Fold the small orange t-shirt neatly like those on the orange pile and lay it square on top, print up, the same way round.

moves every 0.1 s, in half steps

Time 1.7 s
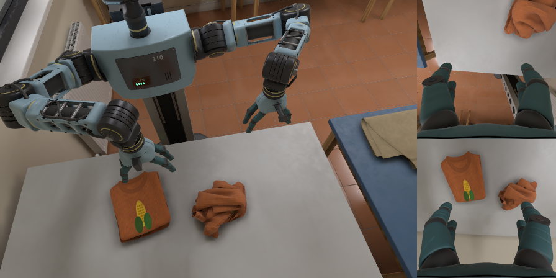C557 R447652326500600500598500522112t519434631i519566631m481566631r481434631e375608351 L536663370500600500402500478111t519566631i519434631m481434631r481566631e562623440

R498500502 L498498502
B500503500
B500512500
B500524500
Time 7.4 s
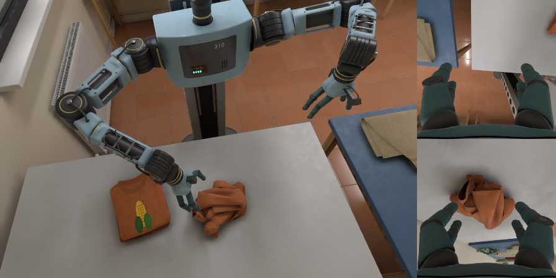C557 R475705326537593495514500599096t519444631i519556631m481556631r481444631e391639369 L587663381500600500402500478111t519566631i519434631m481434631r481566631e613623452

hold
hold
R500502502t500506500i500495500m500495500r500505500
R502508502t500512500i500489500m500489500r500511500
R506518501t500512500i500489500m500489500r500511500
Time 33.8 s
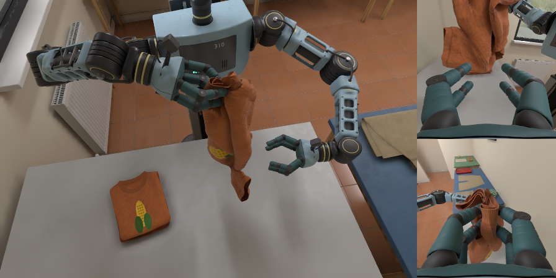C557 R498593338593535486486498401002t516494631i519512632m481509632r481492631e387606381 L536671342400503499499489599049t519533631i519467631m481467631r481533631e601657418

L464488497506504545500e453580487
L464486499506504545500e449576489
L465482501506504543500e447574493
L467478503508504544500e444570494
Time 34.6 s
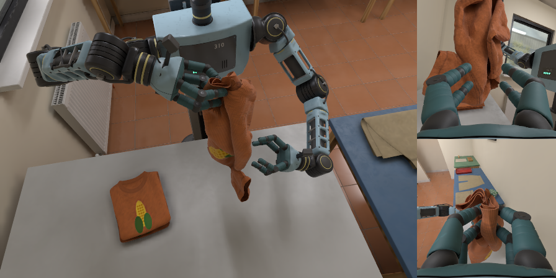C557 R498593338593535486486498401002t516494631i519512632m481509632r481492631e387606381 L526664342410456503511484598049t519533631i519467631m481467631r481533631e585680416

L484476510504502531500e457538506
L491482509503502523500e465530505
L495488507
hold
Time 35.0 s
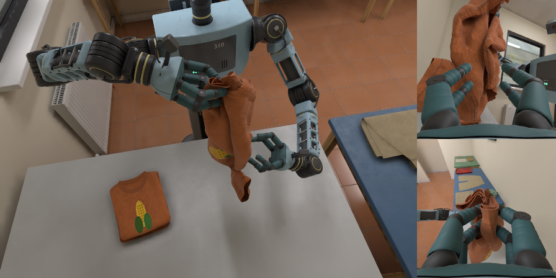C557 R498593338593535486486498401002t516494631i519512632m481509632r481492631e387606381 L524660343417444503515484598049t519533631i519467631m481467631r481533631e579685417

hold
L499498504500500502500
hold
L500498502
Lt500495500i500505500m500505500r500495500
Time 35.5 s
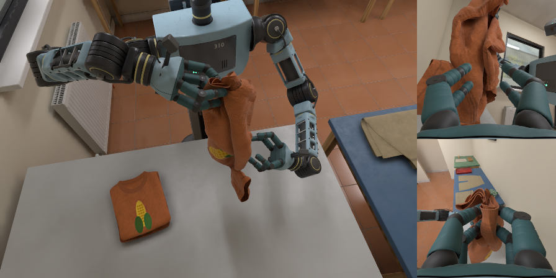C557 R498593338593535486486498401002t516494631i519512632m481509632r481492631e387606381 L524660343418443503515484598049t519533631i519467631m481467631r481533631e579686418

L497496504t500493499i500510499m500510499r500490499
L493494505t500496500i500504500m500504500r500496500e492506501
L489490509t500492499i500512498m500512498r500488498e489510505
L484486510t500501501i500499501m500499501r500501501e487512506
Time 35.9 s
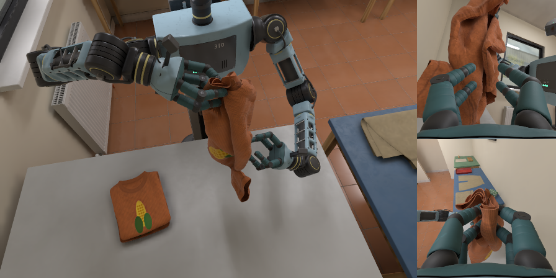C557 R498593338593535486486498401002t516494631i519512632m481509632r481492631e387606381 L523659344418443503515484598032t519525630i519476630m481476630r481524630e578686418

L480482511e487512506
L476480513i500495501m500495501r500505501e485512506
L474478511e483512504
L473478508e482512501
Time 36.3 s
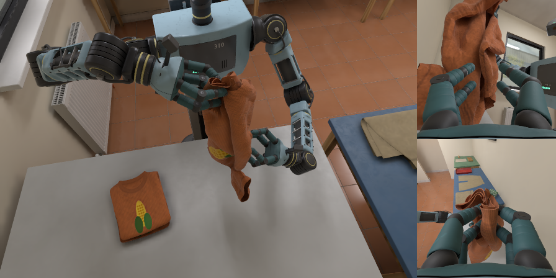C557 R498593338593535486486498401002t516494631i519512632m481509632r481492631e387606381 L520656345418443503515484598039t519528631i519473631m481473631r481527631e576688419

L473478506e480512499
L473478506e478510497
L473478504e478508497
L475482503e478508497
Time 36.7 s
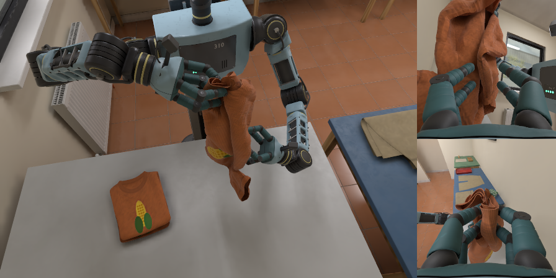C557 R498593338593535486486498401002t516494631i519512632m481509632r481492631e387606381 L515653346418443503515484598039t519528631i519472631m481472631r481528631e573690419

L480486501e478508495
L486490502e480508497
hold
hold
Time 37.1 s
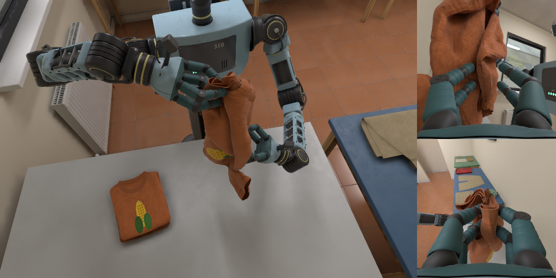C557 R497593338593535486486498401002t516494631i519512632m481509632r481492631e387606381 L512651345418443503515484598039t519528631i519472631m481472631r481528631e570692419

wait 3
L500498502
L502498502
hold
L502498502
hold
hold
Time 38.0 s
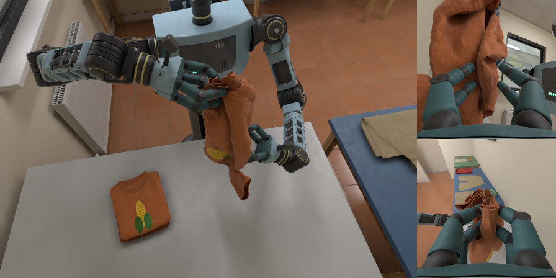C557 R498593338593535486486498401002t516494631i519512632m481509632r481492631e387606381 L512651345418443503515484598039t519528631i519472631m481472631r481528631e570692419

Lt500494500i500505500m500505500r500495500
hold
Lt500494500i500505500m500505500r500495500
Lt500494500i500505500m500505500r500495500
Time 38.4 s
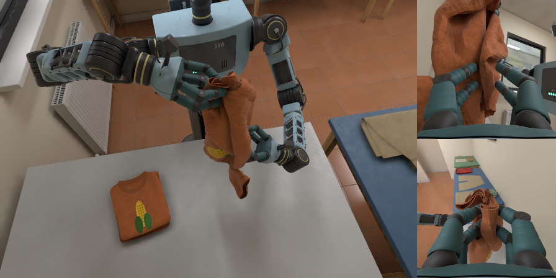C557 R498593338593535486486498401002t516494631i519512632m481509632r481492631e387606381 L512651345418443503515484598028t519522631i519477631m481477631r481523631e570692419

Lt500494500i500505500m500505500r500495500
Lt500494500i500505500m500505500r500495500
Lt500494500i500505500m500505500r500495500
Lt500494500i500505500m500505500r500495500
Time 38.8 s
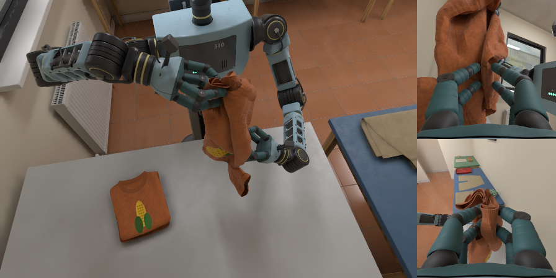C557 R498593338593535486486498401002t516494631i519512632m481509632r481492631e387606381 L512651345418443503515484598017t519515631i519482631m481482631r481518631e570692419

Lt500494500i500505500m500505500r500495500
Lt500494500i500505500m500505500r500495500
Lt500494500i500505500m500505500r500495500
Lt500494500i500505500m500505500r500495500
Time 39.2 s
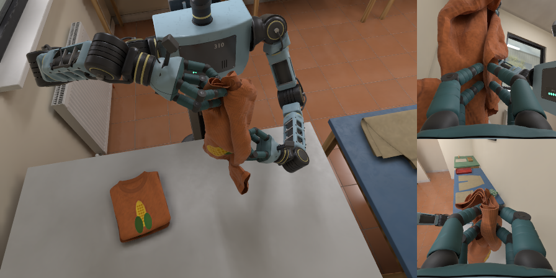C557 R498593338593535486486498401002t516494631i519512632m481509632r481492631e387606381 L512651345418443503515484598002t519507631i519488631m481488631r481512631e570692419

Lt500494500i500505500m500505500r500495500
Lt500494500i500505500m500505500r500495500
Li500507499m500505500r500495500
Lt500497499i500503499m500505500r500495500
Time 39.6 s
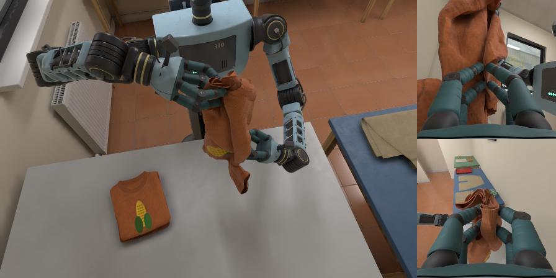C557 R498593338593535486486498401002t516494631i519512632m481509632r481492631e387606381 L512651345418443503515484598001t519505633i519488633m481492632r481508632e570692419

Lt500497498m500506499r500494499
Lm500507499r500492499
Lt500495498i500506498m500504498r500495498
Lt500485492i500521490m500519489r500480489
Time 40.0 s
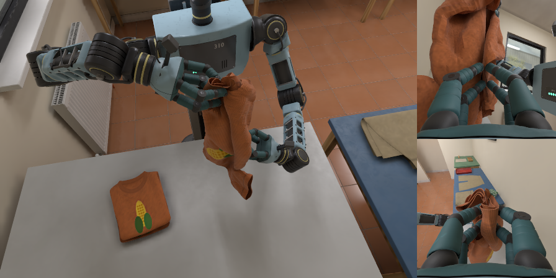C557 R498593338593535486486498401002t516494631i519512632m481509632r481492631e387606381 L512651345418443503515484598000t519505632i519488632m481492633r481508633e570692419

Lt500476485i500534479m500533477r500467477
Lt500470479i500542469m500541467r500459467
Li500542469
hold
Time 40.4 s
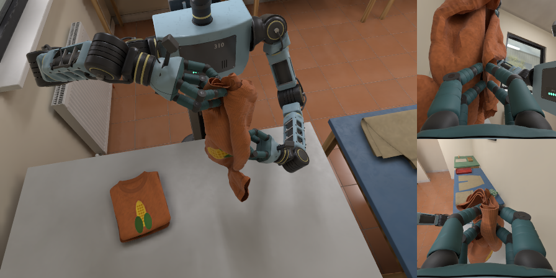C557 R498593338593535486486498401002t516494631i519512632m481509632r481492631e387606381 L512651345418443503515484598000t519504632i519489632m481492632r481507632e570692419

hold
hold
hold
hold
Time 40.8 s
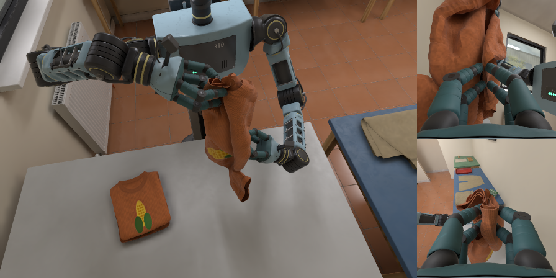C557 R498593338593535486486498401002t516494631i519512632m481509632r481492631e387606381 L512651345418443503515484598000t519504632i519489632m481492632r481507633e570692419

hold
hold
hold
hold
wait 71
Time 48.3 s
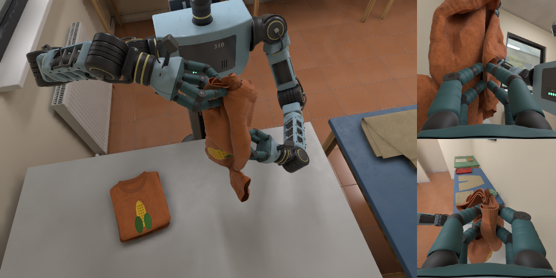C557 R498593338593535486486498401002t516494631i519512632m481509632r481492631e387606381 L512651345418443503515484598000t519504632i519489632m481492632r481507633e570692419

R497502504 L508496503498498498500
R494504501 L516494504499494494500e503502506
R488510500 L527490506497490490500e508504513
R484514500 L537488509496486483500e511504520
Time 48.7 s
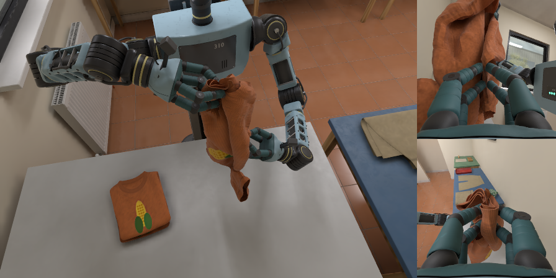C557 R497594338593535486486498401002t516494631i519512632m481509632r481492631e386607381 L514650345416445502512484598000t519504632i519489632m481492632r481507633e570692420

R480518499 L547482511495484479500e521502523
R476520497 L553478511495480477500e533496523
R476524497 L555472512495480475500
R476526497 L555468512494478473500
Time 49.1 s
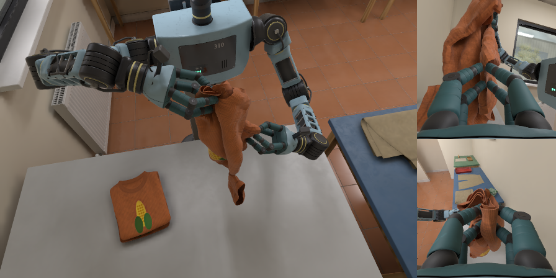C557 R493597337593535486486498401002t516494631i519512632m481509632r481492631e383610382 L522648347411456494500486599000t519504632i519489632m481492632r481507632e575692424

R478526497 L551464511494478473500
R478526497 L549462511494478473500
R482526498 L545458510493478475500
R484528498 L541456510494478473500
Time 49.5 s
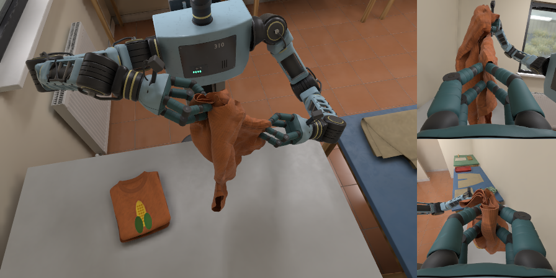C557 R489602336593535486486498401002t516494631i519512632m481509632r481492631e381613384 L531641348406471482485491598000t519504632i519488632m481492632r481507632e585687428

R488528500501500504500 L539454508494478473500
R490528501501500508500 L535454507494478473500
R490528501503500510500e497498504 L531450506494478473500
R492530501502500512500e500496502 L525448508494480473500
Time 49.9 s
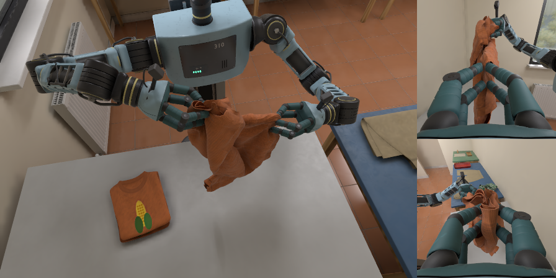C557 R488607336591539487486498401002t516494631i519512632m481509632r481492631e380615384 L536634348405485472472497596000t519504632i519488632m481492632r481507632e593681430

R492530501502500512500e500496502 L521446507496482471500
R492530501502500512500 L519442507496486469500
R492530501502500512500 L520438505497488467500
R492532501502500512500 L518432504497488465500
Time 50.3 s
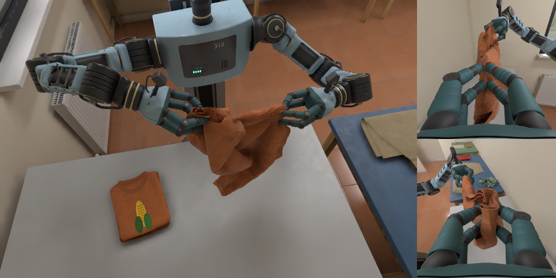C557 R487611336589544487486498401002t516494631i519512632m481509632r481492631e379614385 L539627349406499465465504594000t519504632i519489632m481492632r481507632e600672429

R492532501502500512500 L518426504499488465500
R494532501502500512500 L516422504499490465500
R494532501502502512500 L514418504499490465500
R496534501502502512500 L512414504499490465500
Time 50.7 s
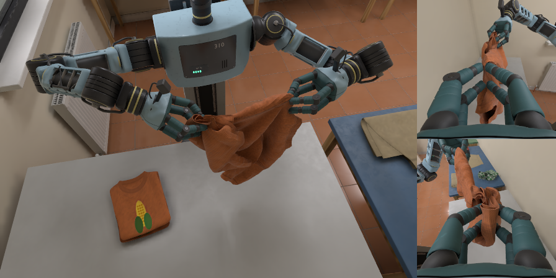C557 R486617335586550488487498401002t516494631i519512632m481509632r481492631e379615384 L542615349410517460462512592000t519504632i519489632m481492632r481507632e604659424

R496534501500502512500 L509410505497488465500
R496536501500500512500 L507406505497488467500
R495534503500500512500 L505410505498488469500
R496530501502500512500 L505416505498490473500
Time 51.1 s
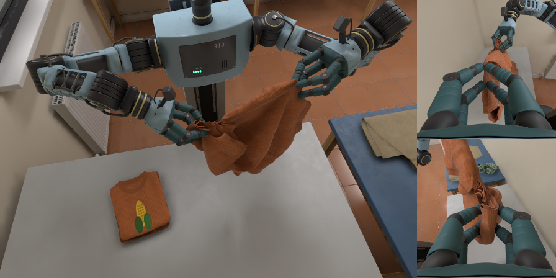C557 R485623335582556487486498401002t516494631i519512632m481508632r481492631e380615384 L543600349418535454459521589000t519504632i519489632m481492632r481507632e604644417

R496526501 L505430505499492478500
R496520501501500508500 L505446505498494484500
R496514501 L505464505
hold
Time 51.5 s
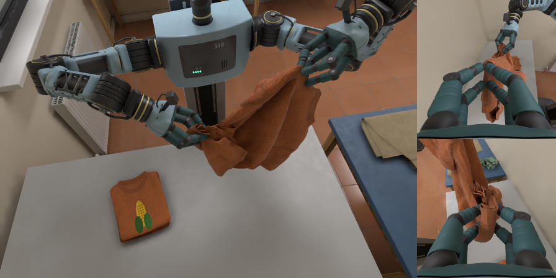C557 R485627335579559488486498401002t516494631i519512632m481508632r481492631e380615384 L544592349423542452459525588000t519504632i519489632m481492632r481507632e602634413

L499492504
L497498504498500500500
hold
hold
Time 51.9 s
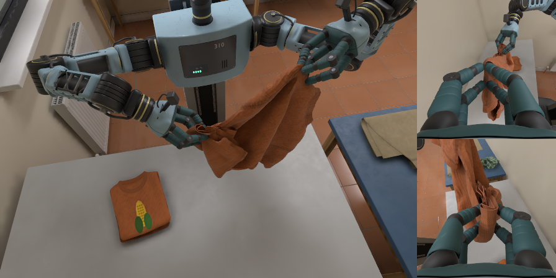C557 R485627335579560488486498401002t516494631i519512632m481508632r481492631e380615383 L544592349423542451459525587000t519504632i519489632m481492632r481507632e602634412

hold
L500498502
hold
R502500502
hold
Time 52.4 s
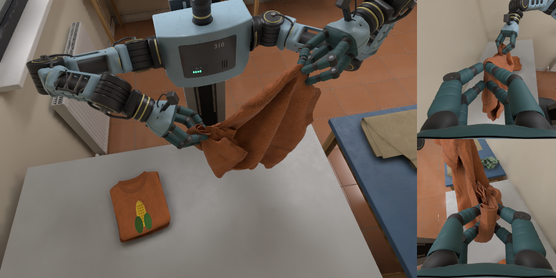C557 R485627335579560488486498401002t516494631i519512632m481508632r481492631e380615383 L544592349423542451459525587000t519504632i519489632m481492632r481507632e602634412

hold
hold
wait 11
R502506502
R503516505e500500500
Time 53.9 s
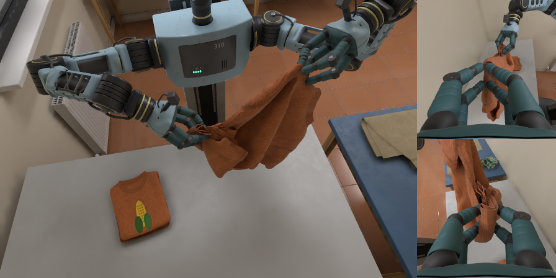C557 R485627335579560488486498401002t516494631i519512632m481508632r481492631e380615383 L544592349423542451459525587000t519504632i519489632m481492632r481507632e602634412

R507530505e500500500
R511544506
R513556506
R517564508
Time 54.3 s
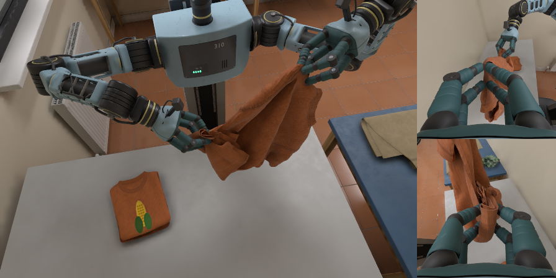C557 R487633336579560488486498401002t516494631i519512632m481508632r481492631e380616383 L544592349423542451459525587000t519504632i519489632m481492632r481507632e602634412

R517570508
R519570509
R517566508
R515560508
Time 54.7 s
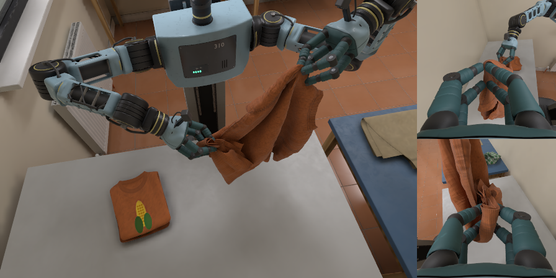C557 R490644336579560488486498401002t516494631i519512632m481508632r481492631e380618382 L544592349423542451459525587000t519504632i519489632m481492632r481507632e602634412

R511548506
R509536505
R505522505
hold
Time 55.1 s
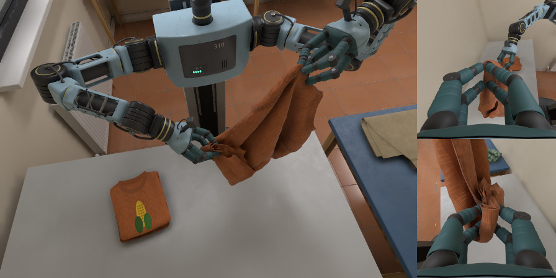C557 R492651337579560488486498401002t516494631i519512632m481508632r481492631e381620381 L544592349423542451459525587000t519504632i519489632m481492632r481507632e602634412

hold
hold
hold
Rt503526484i500461473m500463472r500535474
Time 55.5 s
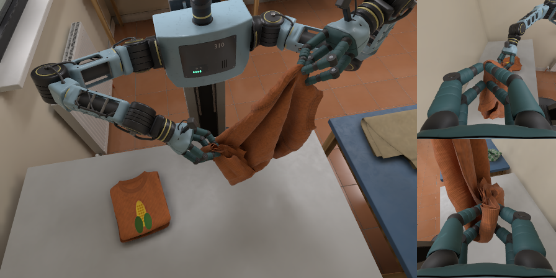C557 R492652337579560488486498401002t516494631i519512632m481508632r481492631e381620380 L544592349423542451459525587000t519504632i519489632m481492632r481507632e602634412

Rt502508494i500480488m500483488r500516489
Rt502484499i500508498m500511498r500488499
Rt502476500i500521499m500524499r500475500
Rt501473500i500525500m500528500r500471501
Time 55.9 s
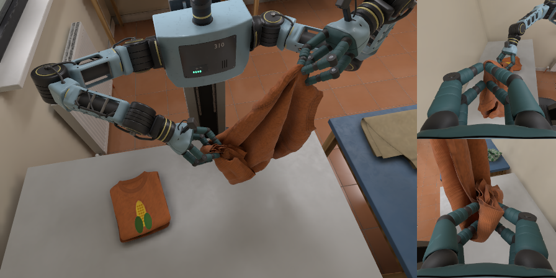C557 R492652337579560488486498401030t518476631i519522631m481521631r481479631e381620380 L544592349423542451459525587000t519504632i519489632m481492632r481507632e602634412

Rt501483500i500518501m500520501r500480501
Rt500494500i500507500m500508500r500492500
Rt500501500m500501500r500499500
hold
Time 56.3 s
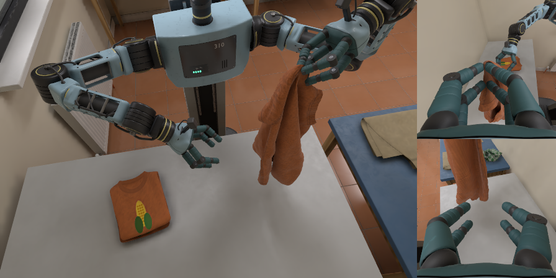C557 R492652337579560488486498401052t519466631i519534631m481534631r481466631e381620380 L544592349423542451459525587000t519504632i519489632m481492632r481507632e602634412

hold
hold
R492498503e497498504
R482498501e490500511
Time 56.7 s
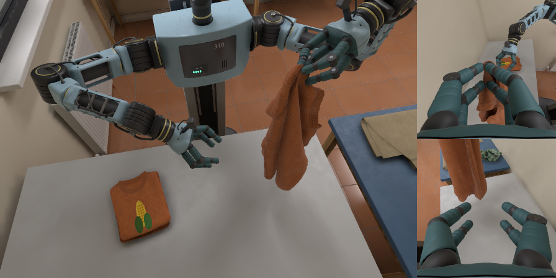C557 R491652337579560488486498401050t519467631i519534631m481534631r481466631e381620381 L544592349423542451459525587000t519504632i519489632m481492632r481507632e602634412

R467496502
R456494500
R445490500
R437488499
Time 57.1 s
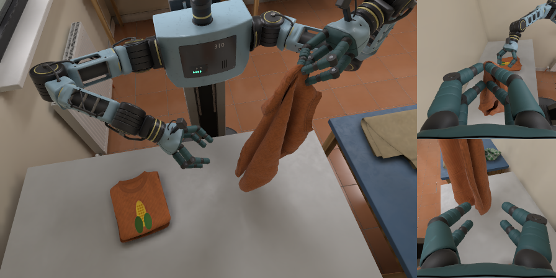C557 R484651337579560488486498401050t519467631i519534631m481534631r481466631e377622384 L544592349423542451459525587000t519504632i519489632m481492632r481507632e602634412

R432486498
R430484498
R430482498
R434478499
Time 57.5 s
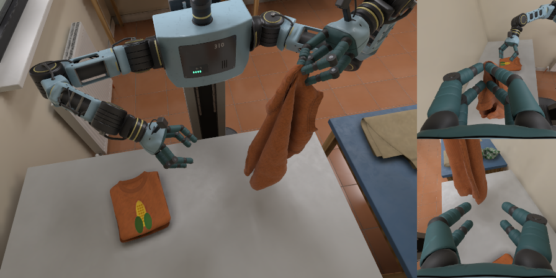C557 R473648336579559488486498401050t519467631i519533631m481534631r481466631e372626391 L544592349423542451459525587000t519504632i519489632m481492632r481507632e602634412

R437478499
R445478500
R456482500
R467486502
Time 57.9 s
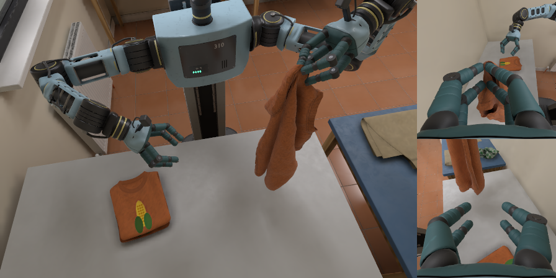C557 R465645336579560488486498401050t519467631i519533631m481534631r481466631e369629396 L544592349423542451459525587000t519504632i519489632m481492632r481507632e602634412

R480490501
hold
hold
hold
